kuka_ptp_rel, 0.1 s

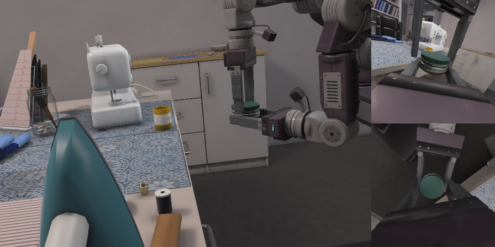R joints -25 45 51 0 84 -126, 498 13 111, 0 0 -100, 49 87 0, 92. L joints 5 55 127 124 91 -2, 500 7 74, 63 -78 0, -78 -63 0, 72. Torso joints 473. Camera 710 959 333, -5 -96 -26, -99 8 -10

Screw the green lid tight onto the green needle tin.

R: PTP_REL {A1 0.01, A2 -0.33, A3 0.78, A4 0.09, A5 -0.48, A6 -1.85}
R: GRIP(51.8)
L: GRIP(62.2)
